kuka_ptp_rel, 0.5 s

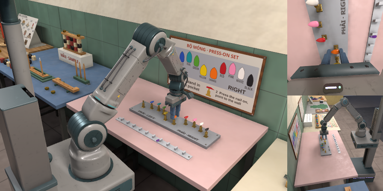R joints 8 37 22 102 -19 44 -74, 572 75 884, 0 0 -100, -99 -12 0, 28. Torso joints 500. Base. Camera -279 -731 1581, 56 69 -45, 78 -63 1

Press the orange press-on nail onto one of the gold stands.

PTP_REL {A1 0.11, A2 -0.14, A3 0.02, A4 0.17, A5 0.03, A6 -0.07, A7 -0.05}
GRIP(42.8)
